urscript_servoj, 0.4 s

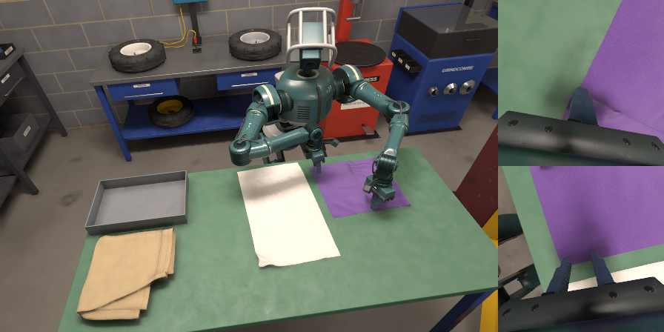R joints 87 43 -85 133 -93 83 14, 321 -88 865, 5 18 -98, 97 -24 0, 36. L joints 92 7 -98 57 -86 78 -39, 588 14 841, 10 -7 -99, -99 -1 -10, 0. Torso joints 288. Base. Camera 1147 -696 1823, -69 24 -69, 37 93 -5
servoj([1.5120, 0.7479, -1.4851, 2.3205, -1.6217, 1.4490, 0.2435]) # right
rq_move(172) # right
servoj([1.6121, 0.1185, -1.7096, 1.0035, -1.5003, 1.3586, -0.6808]) # left
rq_move(255) # left
set_torso([0.288])
set_base([0.000, 0.000, 0.0000])

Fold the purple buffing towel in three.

servoj([1.6055, 0.0330, -1.7018, 0.8766, -1.4933, 1.3687, -0.7226]) # left
